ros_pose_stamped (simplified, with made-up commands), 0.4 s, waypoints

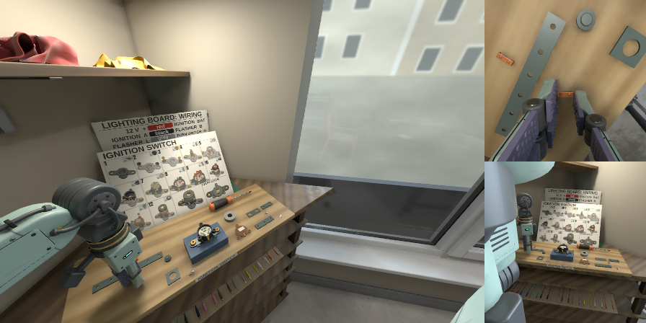R 556 83 48, 0 0 -100, -83 -56 0, 17. Base. Camera 236 -44 483, 77 -43 -47, -48 -87 0
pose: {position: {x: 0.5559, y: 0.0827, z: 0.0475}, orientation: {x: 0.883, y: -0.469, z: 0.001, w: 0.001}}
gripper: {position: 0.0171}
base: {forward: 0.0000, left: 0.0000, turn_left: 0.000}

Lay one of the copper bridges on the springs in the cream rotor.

pose: {position: {x: 0.5625, y: 0.0298, z: 0.1099}, orientation: {x: 0.944, y: -0.331, z: 0.002, w: 0.000}}
gripper: {position: 0.0160}
base: {forward: -0.0001, left: 0.0001, turn_left: 0.000}
